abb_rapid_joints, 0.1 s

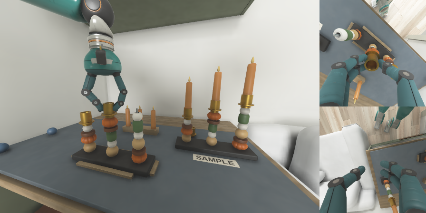R joints 127 56 -78 110 -63 91 150, 391 -70 294, 1 -1 -100, -36 93 -1, 34, tips 0 -26 146, 12 25 147, -12 25 147. L joints 75 127 -59 139 -69 74 -170, 274 389 188, 0 0 -100, -92 39 -1, 20, tips 0 18 145, 12 -20 146, -12 -17 146. Torso joints 449. Base. Head 46 11. Camera 170 67 246, 68 70 -19, 72 -70 0
T_ROB_R: MoveAbsJ [126.7,56.5,-78.2,109.9,-63.1,91.1,150.1], vmax, fine, tool0;
T_ROB_R: g_MoveTo 34.1;
T_ROB_R: Set_thumb [0.0,-26.2,145.8];
T_ROB_R: Set_index [11.5,25.0,146.8];
T_ROB_R: Set_middle [-11.5,25.1,146.5];
T_ROB_L: MoveAbsJ [74.9,126.8,-59.5,138.7,-68.6,73.5,-169.9], vmax, fine, tool0;
T_ROB_L: g_MoveTo 19.7;
T_ROB_L: Set_thumb [0.0,18.3,145.0];
T_ROB_L: Set_index [11.5,-19.9,146.2];
T_ROB_L: Set_middle [-11.5,-17.0,146.1];
Set_torso [448.7];
Set_base [0.0,0.0,0.0];
Set_head [45.8,11.1];

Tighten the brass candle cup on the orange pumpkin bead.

T_ROB_R: MoveAbsJ [126.7,56.6,-78.2,110.0,-63.1,91.1,150.1], vmax, fine, tool0;
T_ROB_R: g_MoveTo 33.9;
T_ROB_R: Set_thumb [0.0,-25.6,145.4];
T_ROB_R: Set_index [11.5,24.9,146.8];
T_ROB_R: Set_middle [-11.5,25.3,146.5];
T_ROB_L: MoveAbsJ [74.9,125.9,-58.8,138.4,-68.2,74.7,-168.7], vmax, fine, tool0;
T_ROB_L: g_MoveTo 20.7;
T_ROB_L: Set_thumb [0.0,20.0,145.0];
T_ROB_L: Set_index [11.5,-21.4,146.2];
T_ROB_L: Set_middle [-11.5,-18.6,146.2];
